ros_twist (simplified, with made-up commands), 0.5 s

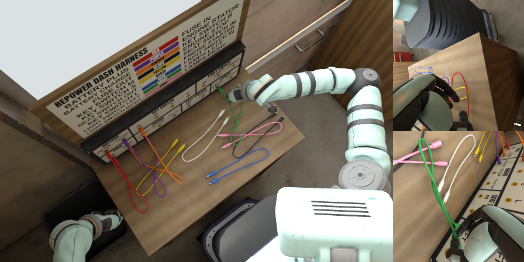R 523 -232 98, 36 -54 -76, 40 83 -40, 1, tips 15 29 91, 15 48 92, 6 38 52. L 445 343 144, 60 3 -80, 52 74 42, 10, tips 14 -23 90, 14 -56 91, 5 -36 63. Base. Camera 242 160 1075, 25 -18 -95, -60 -80 0

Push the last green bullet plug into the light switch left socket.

right_twist: {linear: {x: 0.045, y: 0.047, z: 0.035}, angular: {x: -0.35, y: 0.15, z: 0.75}}
right_gripper: {position: 0.000}
right_thumb: {thumb_x: 0.000, thumb_y: 0.000, thumb_z: 0.000}
right_index: {index_x: 0.000, index_y: 0.000, index_z: 0.000}
right_middle: {middle_x: 0.000, middle_y: 0.000, middle_z: 0.000}
left_twist: {linear: {x: 0.000, y: 0.000, z: 0.000}, angular: {x: 0.00, y: 0.00, z: 0.00}}
left_gripper: {position: 0.010}
left_thumb: {thumb_x: 0.000, thumb_y: 0.000, thumb_z: 0.000}
left_index: {index_x: 0.000, index_y: 0.000, index_z: 0.000}
left_middle: {middle_x: 0.000, middle_y: 0.000, middle_z: 0.000}
cmd_vel: {linear: {x: 0.000, y: 0.000}, angular: {z: 0.000}}
